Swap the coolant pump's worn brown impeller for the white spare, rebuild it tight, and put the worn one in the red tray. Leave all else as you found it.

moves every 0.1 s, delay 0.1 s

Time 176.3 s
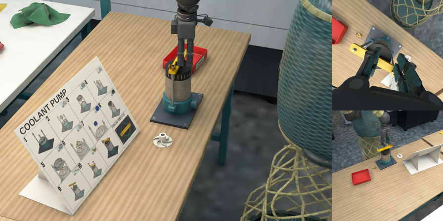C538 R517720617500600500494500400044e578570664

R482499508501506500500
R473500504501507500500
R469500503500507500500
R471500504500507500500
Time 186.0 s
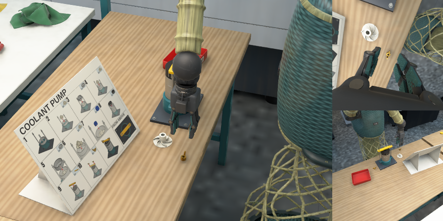C538 R516746562499600500595500468047e537598644

R499455522e525483542
R498457524e526486541
R498458527e528487541
R499463532e528490542
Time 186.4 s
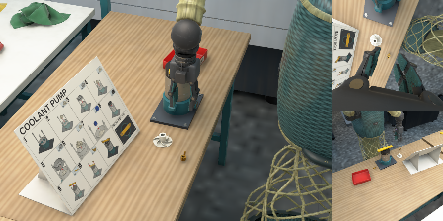C538 R515726572499600499595500469047e549591662

R498469537e528494543
R497478543e528499544
R497487548e526503543
R497494550e525506543
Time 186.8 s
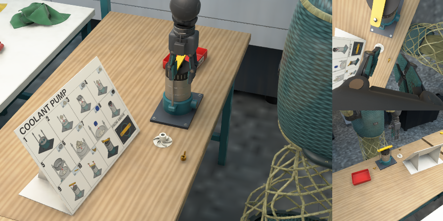C538 R514714589499600499595500469047e561590681

R497498550e524508540
R497500549e525510538
R497501548e524510535
R498501541e521509529
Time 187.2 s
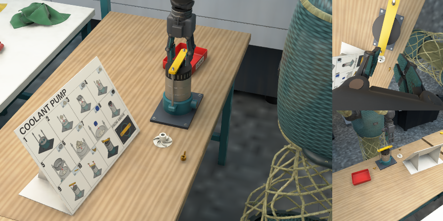C538 R513713610499600499595500469047e572594698

R498500530
R499501518
hold
R500500501
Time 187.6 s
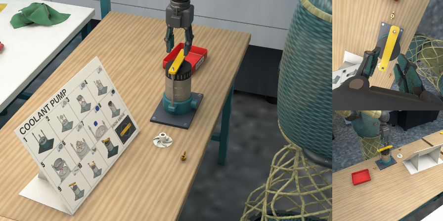C538 R512713622499600499595500469047e577596704

hold
hold
R500510500
R500520500
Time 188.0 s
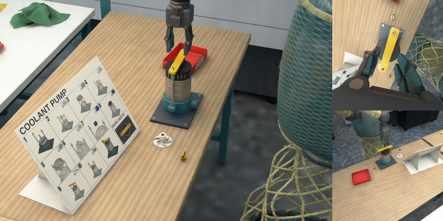C538 R512714622499600500595501469047e576596704

R500524500500500499500
R500521500e487509499
R500514500e492507500
R501508500e496503499
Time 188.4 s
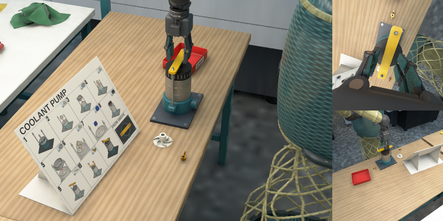C538 R512723622501600500595499469047e571599703

Re499501500
hold
hold
R499500500500500500460
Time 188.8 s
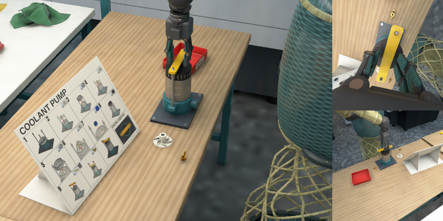C538 R512724622500600500595500469047e571600703

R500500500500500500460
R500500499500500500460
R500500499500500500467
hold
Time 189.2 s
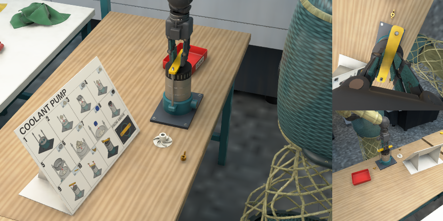C538 R512724622500600500595500469025e571600703

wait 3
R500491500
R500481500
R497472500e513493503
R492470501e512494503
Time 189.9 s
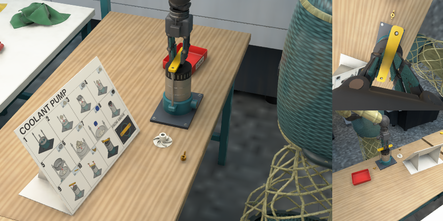C538 R512719622500600500595500469026e575597704

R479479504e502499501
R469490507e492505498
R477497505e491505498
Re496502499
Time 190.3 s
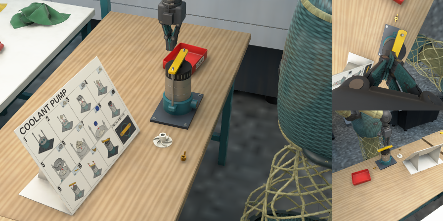C538 R502711624501600499595499469000e574598704

hold
R502499499500500500540
R508502498500500500540
R519504496500500501540
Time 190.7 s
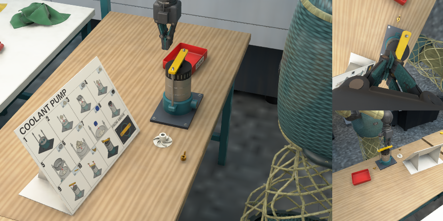C538 R502711624501600499595499469010e574598704

R525504494501500501526
R523503495
R513503497e504500503
R505502499e501503504
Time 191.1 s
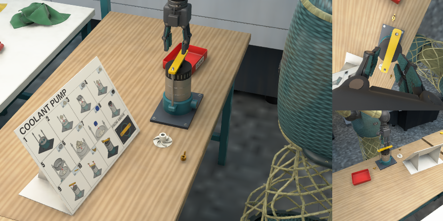C538 R512713622500600501595501469047e577596704

Re500502502
hold
hold
hold
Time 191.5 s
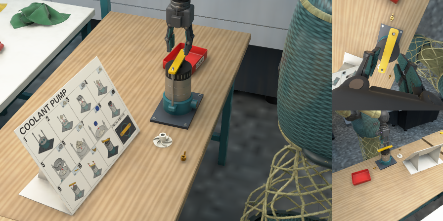C538 R513713622500600500595500469047e577596704

R499510499
R498520499499500500500
R498524499
R499522500
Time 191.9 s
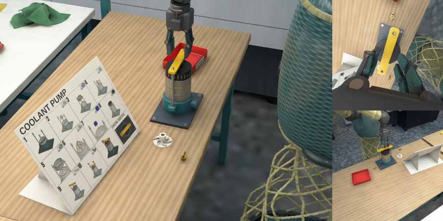C538 R512719622500600500595500469047e573598703

R501515500
R500507500
R500502499
hold
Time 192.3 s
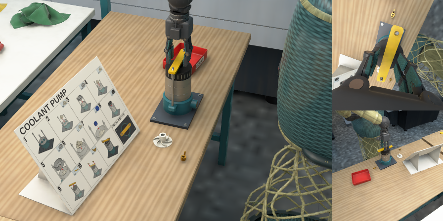C538 R512725622500600499595500469047e571599703

hold
R500500500500500500460
R500500500500500500460
R500500500500500500460
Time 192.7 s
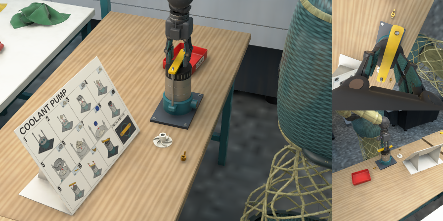C538 R512725622500600499595500469033e571599703

R500500499500500500466
hold
hold
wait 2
R500491500e504500504
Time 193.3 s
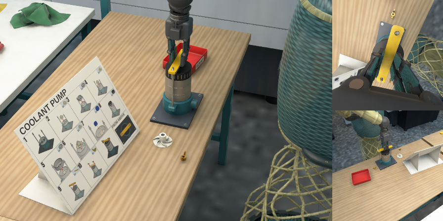C538 R512725622500600499595500469025e571599702

R500482500e509497505
R497473500e513493504
R492469501e513493502
R479475504e504498500
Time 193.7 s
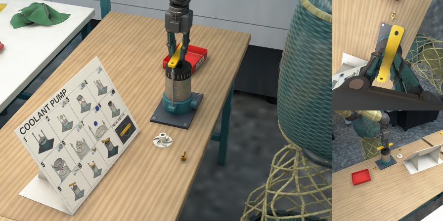C538 R510714622500600499595500469025e576597704

R466487507e491505497
R456496510e482510495
R452500510e478512494
R451503510e475514493
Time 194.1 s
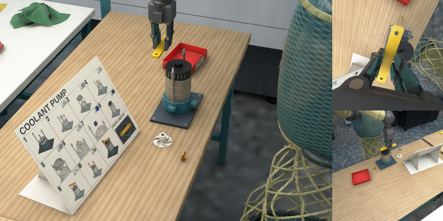C538 R493711626501600499595499469025e569601703

R452507510e474515491
R455517510e473518491
R461527509e472522492
R469536507501500501500e472524492
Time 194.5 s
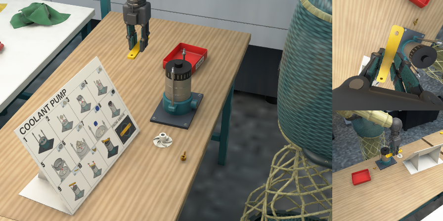C538 R473719630501600499595499469025e557609700

R477542505
R482547504
R484548504e477527495
R486548503e478529496
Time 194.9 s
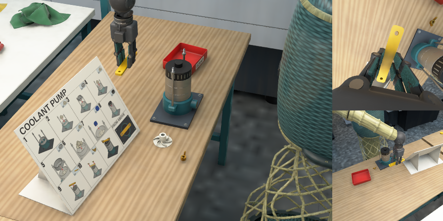C538 R464738632501600500595499469025e546620697

R487548503e479529495
R488548503
R490548502
R494545501e483527494
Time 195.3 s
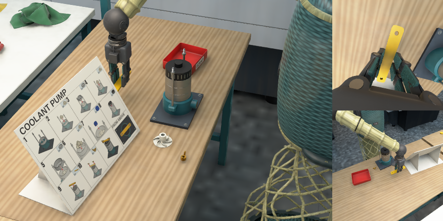C538 R459760634501600500595499468025e537633694

R497539500e487524496
R500528500
R501517500
R501510500
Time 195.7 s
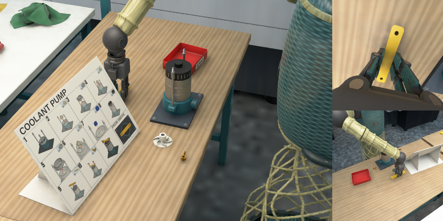C538 R458773634500600500595500468025e533641692

R500508499
R500505500
hold
hold
R501502499500499500521
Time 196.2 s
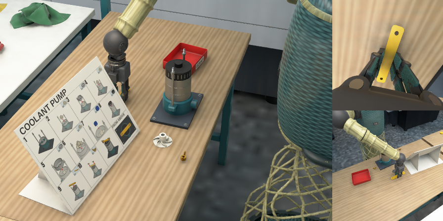C538 R458775634500600499595500468026e532642692

hold
hold
hold
R500498500
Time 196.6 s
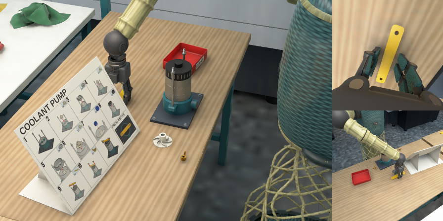C538 R458775634500600499595500469047e532642692

R500489500
R500476500e507488504
R502461499500499500500e512481507
R505453499500498500500e516474507
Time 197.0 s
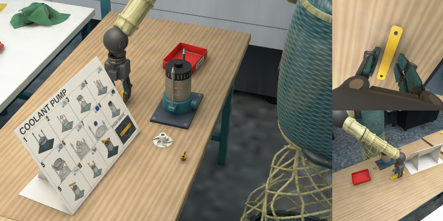C538 R458768634500600499595500469047e535637694

R509450497500495500500e519470507
R513450496500493499500e520472508
R515450496500492499500e522473509
R516451496500491499500e523475510
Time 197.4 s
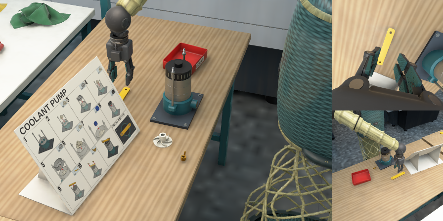C538 R463747633500600500597500477047e544624697

R518452496500491499500e523476509
R520452495500490499500e524476509
R526456494500490499500e526478510
R533463492500490499500e527480511
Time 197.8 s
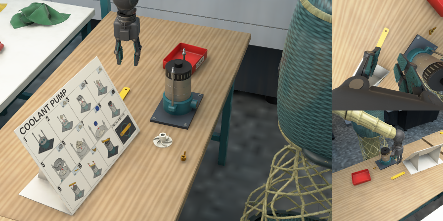C538 R471726631500600500600500491047e555613701

R541474491500489499500e527483512
R547483489500489499500e525486512
R550492488500490499500e523489512
R550497488500491499500e521491510
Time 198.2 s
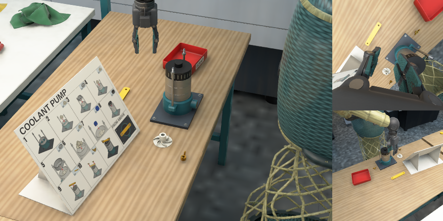C538 R489715627500600500600500507047e567607706

R548501489500492499500e519493509
R543502490500492499500e516495508
R531503493500494499500e509498506
R518506496e503500503
